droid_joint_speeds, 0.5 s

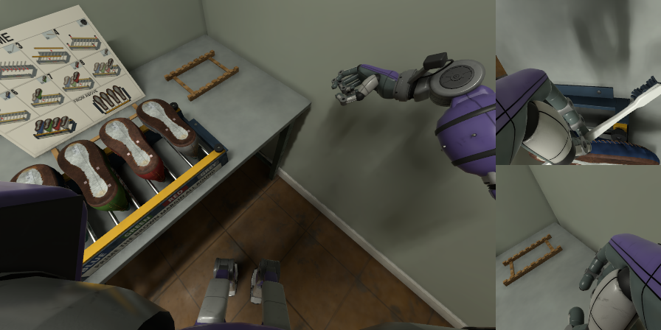R joints 53 50 -27 90 98 -53 20, 544 -181 193, -13 81 -57, 99 12 -5, 13, tips 17 27 107, 17 67 108, 6 44 74, -10 40 66. L joints -43 53 69 49 118 -104 103, 94 642 156, 91 -35 -24, 37 38 85, 0, tips 15 -38 124, 20 -53 125, 3 -52 125, -13 -52 121. Torso joints 468. Base. Head 6 63. Camera 131 7 535, 45 5 -89, 10 -100 0

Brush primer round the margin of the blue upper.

[0.00, 0.00, 0.00, 0.00, 0.00, 0.00, 0.00, 0.87, 0.000, 0.000, 0.000, 0.000, 0.000, 0.000, 0.000, 0.000, 0.000, 0.000, 0.000, 0.000, -0.01, -0.01, 0.02, 0.19, 0.00, 0.03, 0.10, 1.00, 0.000, 0.000, 0.000, 0.000, 0.000, 0.000, 0.000, 0.000, 0.000, 0.000, 0.000, 0.000, 0.000, 0.000, 0.000, 0.000, 0.00, 0.00]
